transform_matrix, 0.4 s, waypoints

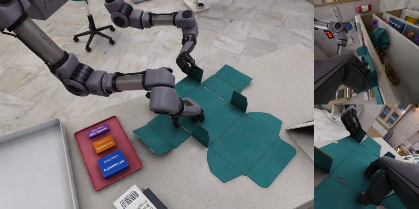R 537 -140 777, 0 0 -100, 55 84 0, 57, tips 15 10 124, 24 82 125, 5 82 125, -14 83 122, -36 83 109. L 512 104 790, 67 -60 -44, 61 78 -14, 0, tips 15 -38 124, 21 -51 124, 5 -51 124, -11 -50 122, -29 -50 109. Base. Camera 650 -668 1487, -25 61 -75, 95 31 -6
right matrix: -0.836 0.549 0.005 0.537 0.549 0.836 0.001 -0.140 -0.003 0.003 -1.000 0.777; gripper: 0.057; thumb: 0.015 0.010 0.124; index: 0.024 0.082 0.125; middle: 0.005 0.082 0.125; ring: -0.014 0.083 0.122; little: -0.036 0.083 0.109
left matrix: -0.424 0.611 0.669 0.512 0.175 0.780 -0.601 0.104 -0.889 -0.138 -0.437 0.790; gripper: 0.000; thumb: 0.015 -0.038 0.124; index: 0.021 -0.051 0.124; middle: 0.005 -0.051 0.124; ring: -0.011 -0.050 0.122; little: -0.029 -0.050 0.109
base: 0.000 0.000 0.000

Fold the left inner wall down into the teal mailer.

right matrix: -0.838 0.546 0.002 0.535 0.546 0.838 0.002 -0.141 -0.001 0.002 -1.000 0.771; gripper: 0.054; thumb: 0.012 0.015 0.124; middle: 0.005 0.084 0.126; little: -0.036 0.084 0.110
left matrix: -0.498 0.598 0.628 0.514 0.213 0.786 -0.580 0.102 -0.840 -0.155 -0.519 0.794; thumb: 0.017 -0.054 0.117; index: 0.021 -0.046 0.122; middle: 0.005 -0.048 0.123; ring: -0.011 -0.048 0.121; little: -0.030 -0.050 0.109
